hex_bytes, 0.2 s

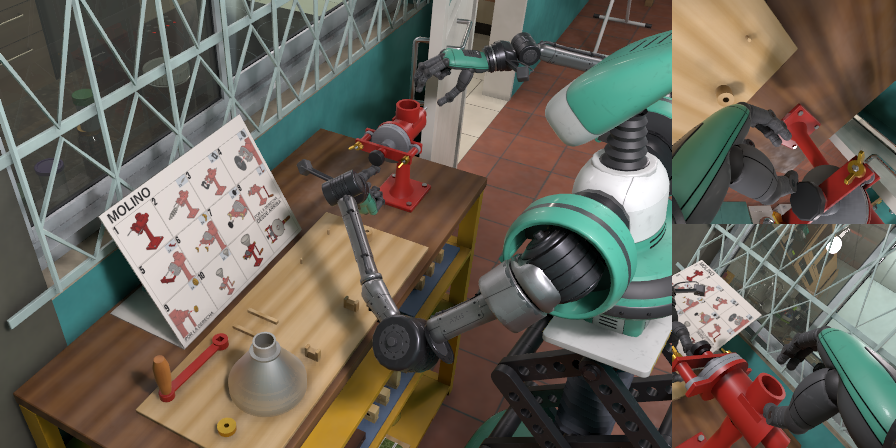R 212 740 1415, -60 80 -3, -80 -60 -5, 50, tips 15 15 124, 24 79 125, 6 80 125, -10 40 66, -21 39 59. L 82 884 1293, 50 1 86, 15 -98 -8, 38, tips 12 -26 123, 24 -79 126, 7 -79 125, -10 -40 66, -21 -39 60. Base. Camera 1024, 0 62 79, 100 0 0

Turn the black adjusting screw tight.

8008008008008008007A880080080080080080080080080080080080080080080086C80A7FD80080080090881B829807800800800800800800800800800800800800800800800
